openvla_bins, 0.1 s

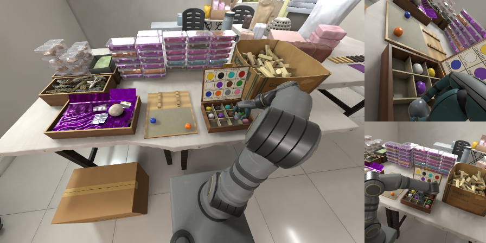R 278 -26 606, 0 63 78, -79 -48 38, 16, tips 12 20 104, 13 59 105, 5 38 53. Base. Camera 526, 0 -63 -78

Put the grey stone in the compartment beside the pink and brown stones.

128 132 133 128 128 128 1 128 128 128 128 128 128 128 128 128 128 128 128
